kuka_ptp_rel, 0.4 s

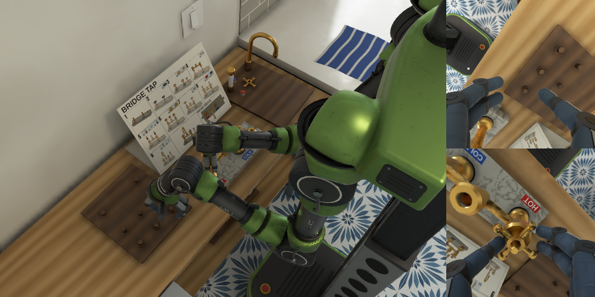R joints -49 22 85 -42 -106 -100, 467 120 154, -1 -1 -100, -72 69 -1, 40, tips 0 -29 145, 12 28 146, -12 28 147. L joints 15 -7 126 -12 -80 -164, 441 343 173, 0 0 -100, 83 55 0, 46, tips 0 32 145, 12 -31 147, -12 -30 146. Torso joints 780. Base. Camera -10 644 1262, 35 -44 -83, -78 -62 0

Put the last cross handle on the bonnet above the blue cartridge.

R: PTP_REL {A1 0.17, A2 0.76, A3 3.12, A4 -0.72, A5 -2.50, A6 -3.26}
R: GRIP(40.4)
L: GRIP(45.9)
